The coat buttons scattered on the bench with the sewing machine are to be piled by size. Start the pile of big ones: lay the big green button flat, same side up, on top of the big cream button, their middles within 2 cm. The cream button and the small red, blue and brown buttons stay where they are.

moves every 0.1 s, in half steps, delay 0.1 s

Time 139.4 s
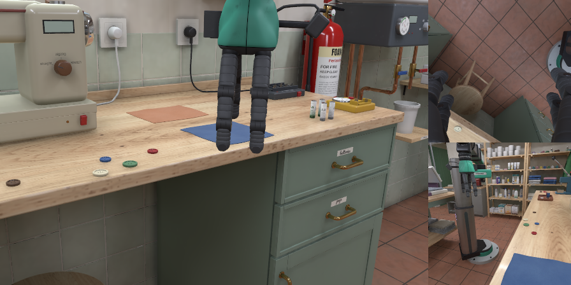C517 R510534386500600500487500401126t518426647i518574647m482574647r482426647e498473364

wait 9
R500500500500498500500t500501500i500499500m500499500r500501500
R497500500501492498500t500509500i500491500m500491500r500509500
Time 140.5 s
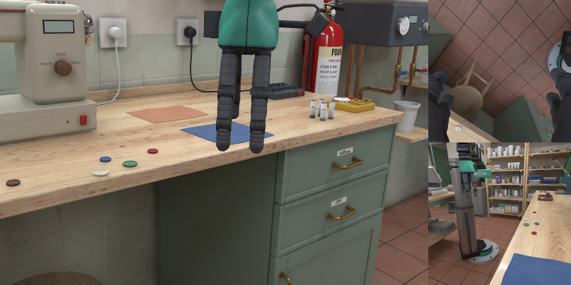C517 R510534386500600500488500401126t518426647i518573647m482573647r482427647e498473364

R493500502504482498500t500512500i500488500m500488500r500512500
R486500505505466497500t500511500i500489500m500489500r500511500
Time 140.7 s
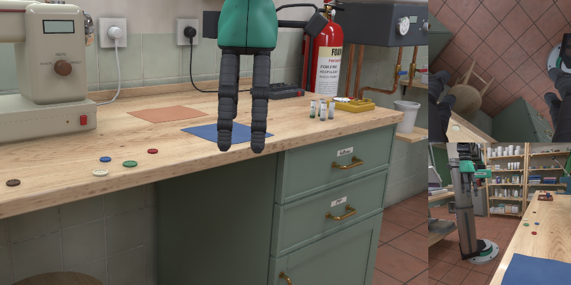C517 R509534386501600501494502400115t518434647i518565647m482565647r482435647e497473363

R483500505508452493500t500508499i500490499m500490499r500510499
R481498505509446492500t500506500i500489500m500489500r500511500
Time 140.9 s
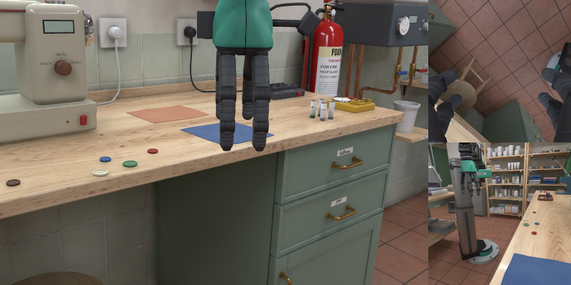C517 R508534387502600503507503400106t518439647i518561647m482561647r482439647e496473363

R481498505509442492500t500505500i500489500m500489500r500511500
R482498506510442490500t500506500i500488500m500488500r500512500
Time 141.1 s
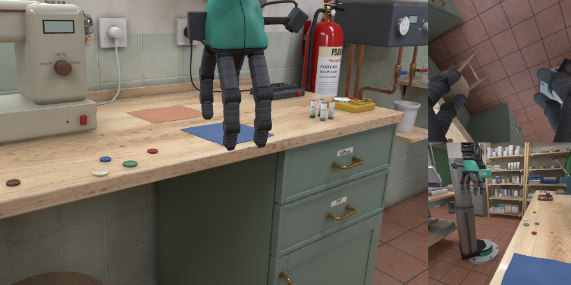C517 R505534388504600509535507406092t518444647i518552647m482552647r482448647e492473360

R484496508509442489500t500507500i500489496m500489496r500511496
R484496508507442488500t500508500i500489491m500489491r500511491
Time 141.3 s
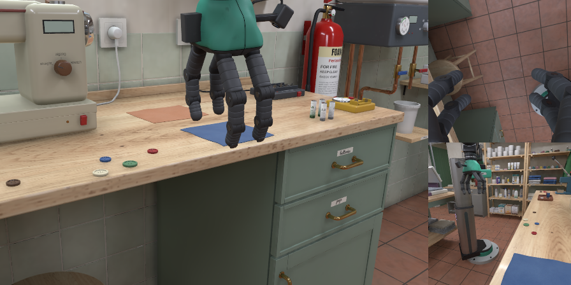C517 R504534388506599512550508414084t518447647i518547647m482547647r482453647e490473359

R485496509507442488500t500508500i500487485m500487485r500513485
R485496509507442488500t500509496i500489488m500489488r500511488
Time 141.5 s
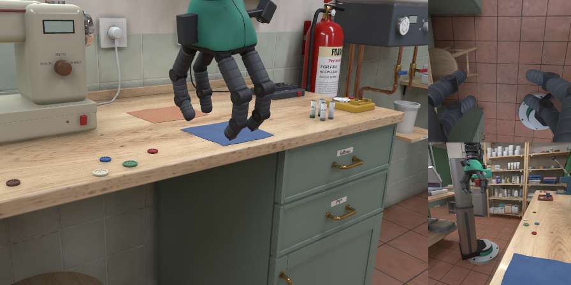C517 R502533390507598516569507428071t518452647i518538641m482538641r482462641e488473357

R487496510505442487500t500509492i500496493m500496493r500504493
R489496511504442485500t500509489i500497498m500497498r500503498
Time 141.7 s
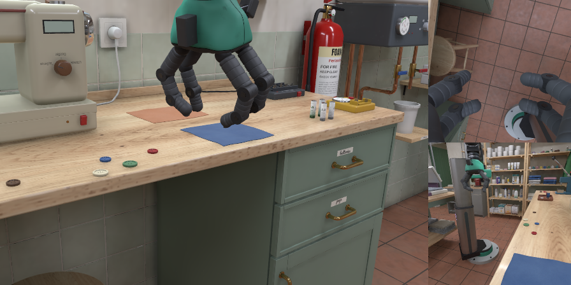C517 R500533391508597521586504450055t518460643i518531632m482531632r482469632e485473355

R489494511505442484500t500511488i500498499m500498499r500502499
R487494513505442484500t500509495i500495498m500495498r500505498
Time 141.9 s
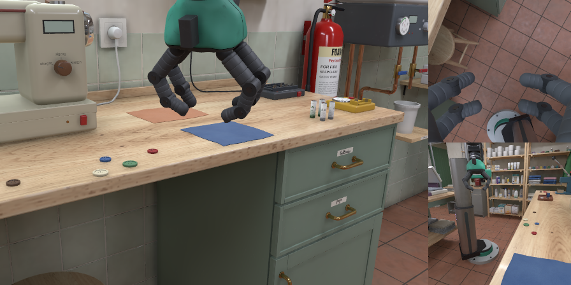C517 R499532392509597524594500465050t518464637i518530631m482530631r482470631e484473355

R486494515505444484500t500505503i500488496m500488496r500512496
R488494516505444484500t500496503i500500501m500500501r500500501
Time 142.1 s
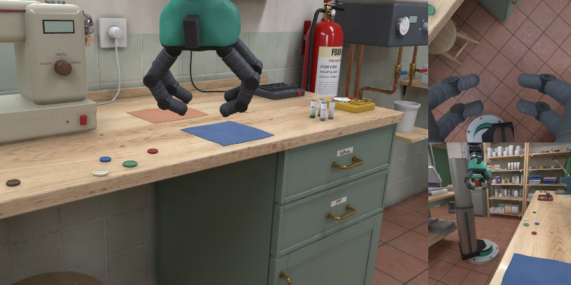C517 R497532394509595529599493492039t518471635i518525629m482525629r482475629e482473353

R488494516504444482500t500499496i500503501m500503501r500497501
R489494517503444480500t500501494
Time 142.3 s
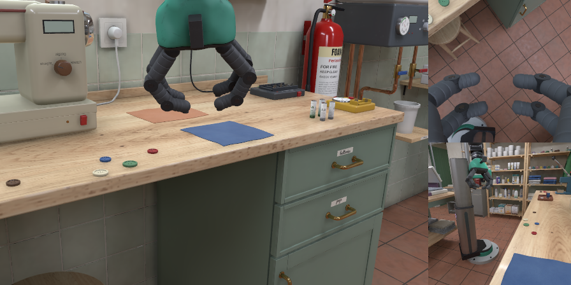C517 R496531396509594532598486513042t518468635i518526630m482526630r482474630e481473353

R488494519503444480500t500500497i500500499m500500499r500500499
R488494519503444480500t500504499i500491497m500491497r500509497
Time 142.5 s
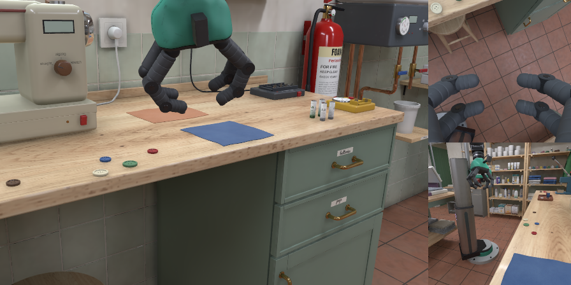C517 R495530398509593535591478534042t518470631i518528630m482528630r482472630e479473353

R487494520503444480500t500500499i500501500m500501500r500499500
R487494520503446480500t500501499i500499500m500499500r500501500
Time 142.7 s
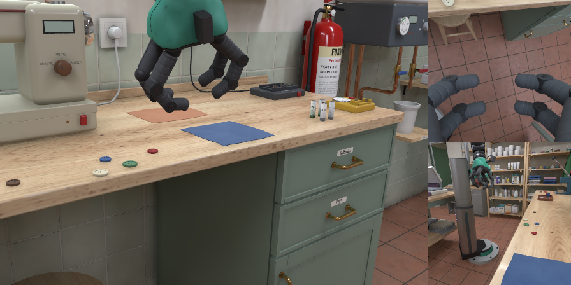C517 R493529401509592538580471553036t518471631i518523629m482523629r482477629e478473354

R486494522502446478500i500505502m500505502r500495502
R484494523503446477500t500501500
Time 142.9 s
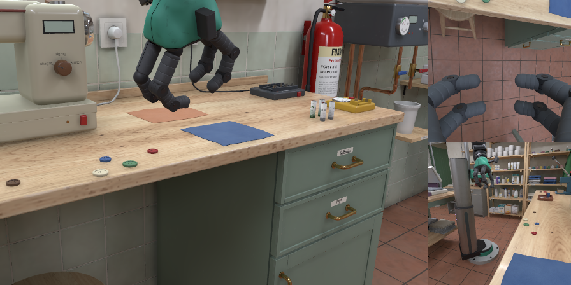C517 R491529403508591541564464567039t518471631i518525630m482525630r482475630e477473355

R484494523503446477500i500503501m500503501r500497501
R484494523503446477500
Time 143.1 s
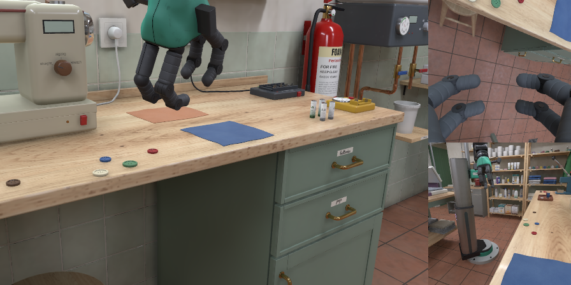C517 R490528406507590543546458579040t518471631i518528631m482528631r482472631e476473356

R482494524503446477500
R482494524501446476500
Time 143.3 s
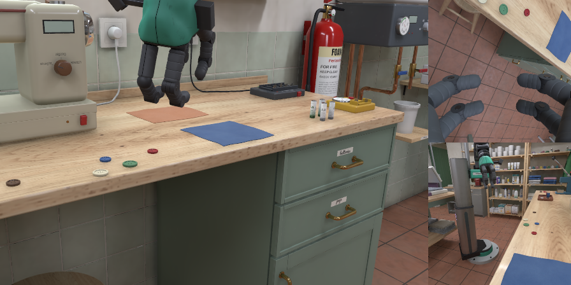C517 R488528408506589545530455584040t518472631i518528631m482528631r482472631e476473356

R482494524503446474500
R480496525503448474500
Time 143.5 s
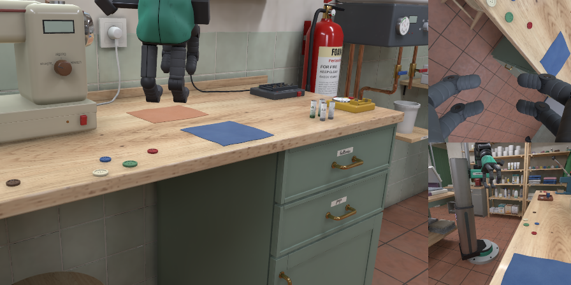C517 R485527411505588548501452588040t518472631i518528631m482528631r482472631e474473358

R479496524503448474500
R477496523503448474500
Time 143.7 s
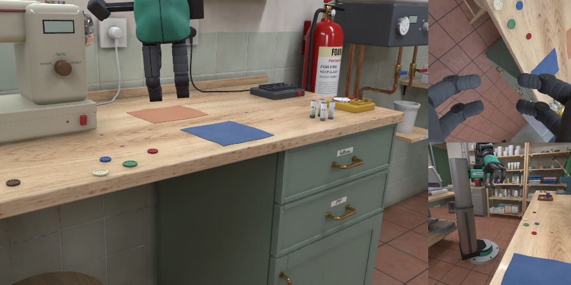C517 R484527413505587549484452586040t518472631i518528631m482528631r482472631e473473359

R477496523503448474500
R474496523503448474500
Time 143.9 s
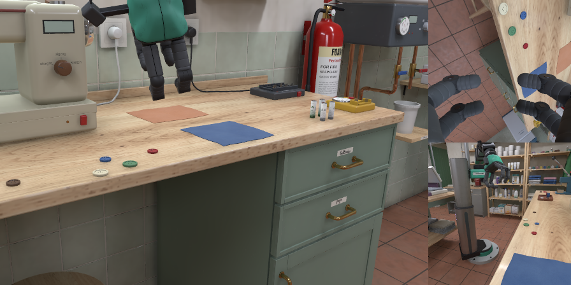C517 R480526417503586551457455578040t518472631i518528631m482528631r482472631e470473361

R474496523503448474500
R474496523503450474500
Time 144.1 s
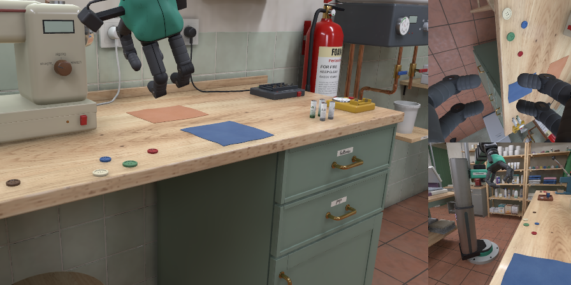C517 R478526418502585552443458571040t518472631i518528631m482528631r482472631e470473362

R473498522503450474500
R471498521502448471500
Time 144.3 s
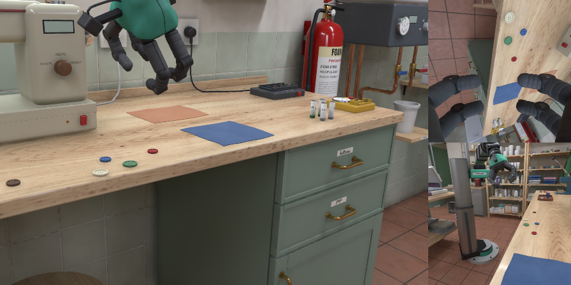C517 R474525422500585553423466554040t518472631i518528631m482528631r482472631e467473365

R472498519502448471500
R472498519504450472500
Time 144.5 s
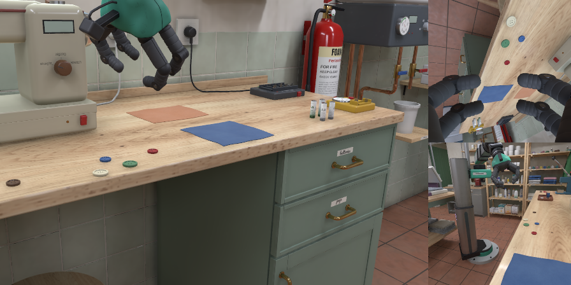C517 R471525424499584553410476536040t518472631i518528631m482528631r482472631e465473367

R472498519503450474500
R472498516503452474500
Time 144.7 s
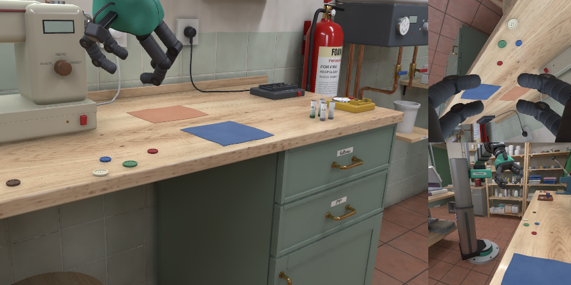C517 R468525426497584554403485518040t518472631i518528631m482528631r482472631e463473369

R473500515503456474500
R481500511502468481500
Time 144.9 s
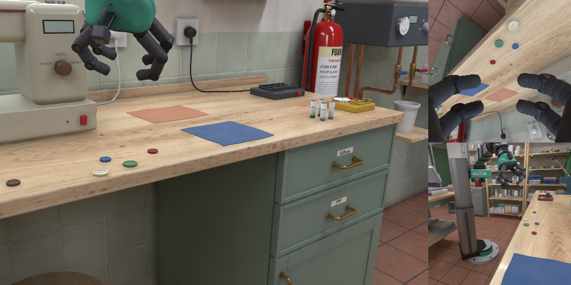C517 R465525428496584554400495501040t518472631i518528631m482528631r482472631e461473370

R488500506501480488500
R493500502501490496500
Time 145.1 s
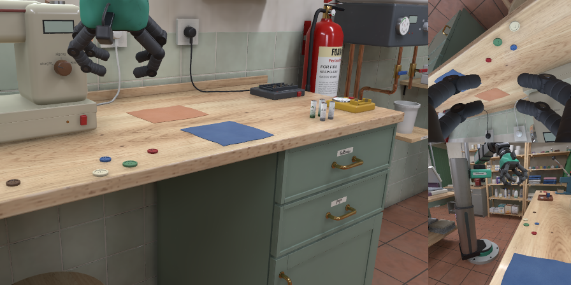C517 R463525428496584554400500492040t518472631i518528631m482528631r482472631e460473371

hold
hold
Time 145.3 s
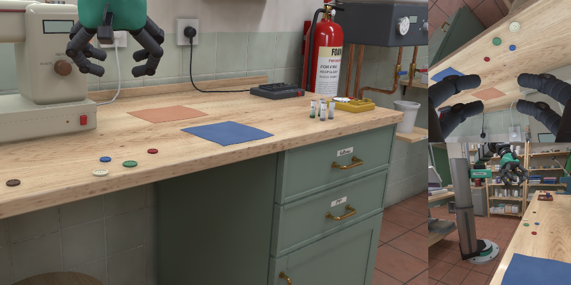C517 R463525428495584554400500491040t518472631i518528631m482528631r482472631e460473371

R500500500500500500500
hold
R500506500e500506500
R500518500e500518500
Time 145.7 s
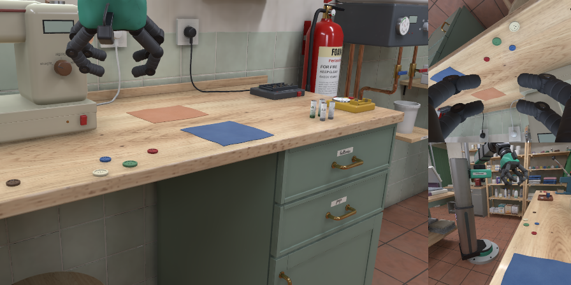C517 R463525428495584554400500491040t518472631i518528631m482528631r482472631e460473371

R500532500e500532500
R500542500e500540503
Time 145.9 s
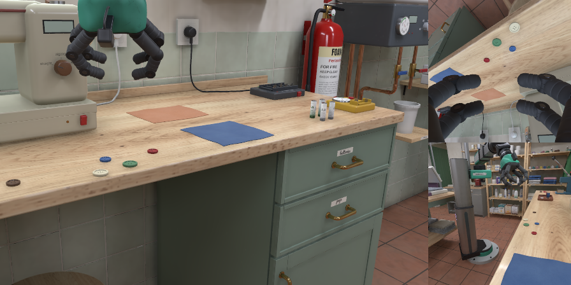C517 R463526428495584554400500491040t518472631i518528631m482528631r482472631e460475371

R500552500e501544506
R500556500e501544508
